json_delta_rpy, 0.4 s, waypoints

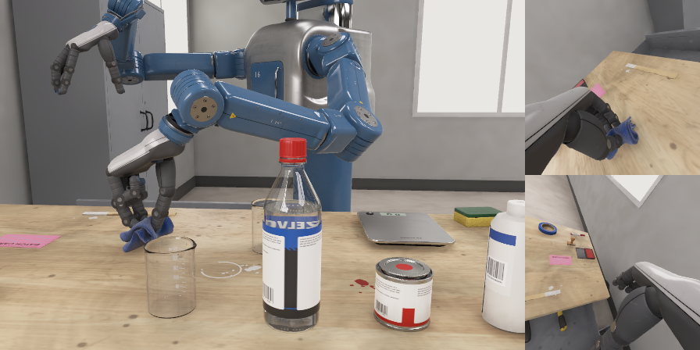R 778 -63 1224, 0 0 -100, 100 0 0, 136, tips 21 -15 175, 30 148 177, 6 149 178, -18 150 173, -40 147 146. L 850 432 951, 1 1 -100, -55 83 0, 9, tips 21 -50 176, 34 -81 179, 9 -81 178, -14 -59 81, -31 -59 73. Camera 1197 1218 1199, -62 -76 -18, -77 64 0

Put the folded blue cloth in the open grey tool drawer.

{"right": {"position": {"x": -1.8, "y": -0.8, "z": 1.3}, "rotation": {"roll": 0.0, "pitch": -0.1, "yaw": 0.0}}, "left": {"position": {"x": -66.8, "y": -55.0, "z": 32.7}, "rotation": {"roll": -0.2, "pitch": 0.2, "yaw": 2.3}, "grip": 0.00, "thumb": {"thumb_x": 4.8, "thumb_y": -40.6, "thumb_z": -17.6}, "index": {"index_x": -4.6, "index_y": 21.5, "index_z": -8.3}, "middle": {"middle_x": -1.6, "middle_y": 19.0, "middle_z": -9.2}, "ring": {"ring_x": -0.7, "ring_y": -1.9, "ring_z": -1.6}, "little": {"little_x": 0.6, "little_y": 0.1, "little_z": -0.2}}}
